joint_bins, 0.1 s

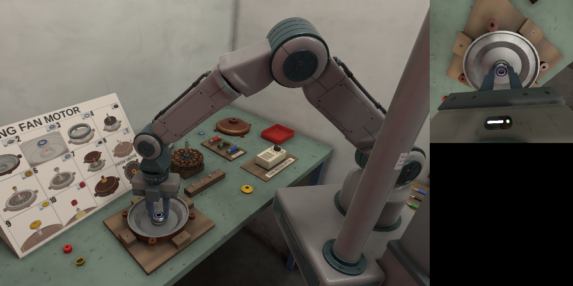R joints -94 45 -18 92 18 46 81, 141 553 46, -1 0 -100, -22 -97 1, 30. Torso joints 514. Camera -416 515 590, 85 -16 -51, -16 -99 5

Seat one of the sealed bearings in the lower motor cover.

126 129 125 128 132 128 125 1 128
